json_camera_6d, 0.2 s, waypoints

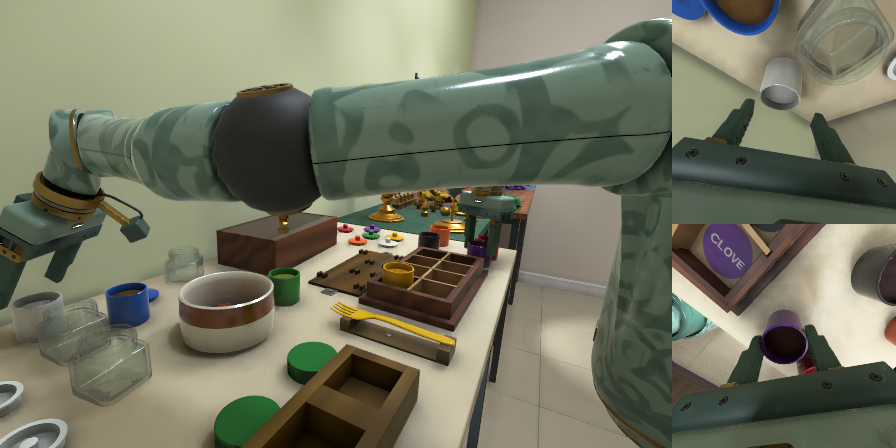R 330 52 790, -3 97 22, -46 -21 86, 52. L -399 78 449, -53 82 21, -3 22 -97, 72. Base. Camera 265, 3 -97 -22
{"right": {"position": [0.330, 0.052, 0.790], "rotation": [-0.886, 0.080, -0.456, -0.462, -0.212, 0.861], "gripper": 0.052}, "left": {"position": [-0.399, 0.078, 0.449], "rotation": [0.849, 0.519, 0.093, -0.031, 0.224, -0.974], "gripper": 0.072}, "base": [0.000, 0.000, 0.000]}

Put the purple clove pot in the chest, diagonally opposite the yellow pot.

{"right": {"position": [0.327, 0.023, 0.779], "rotation": [-0.886, 0.078, -0.457, -0.462, -0.214, 0.860], "gripper": 0.042}, "left": {"position": [-0.398, 0.077, 0.449], "rotation": [0.849, 0.520, 0.093, -0.031, 0.224, -0.974], "gripper": 0.072}, "base": [0.000, 0.000, 0.000]}
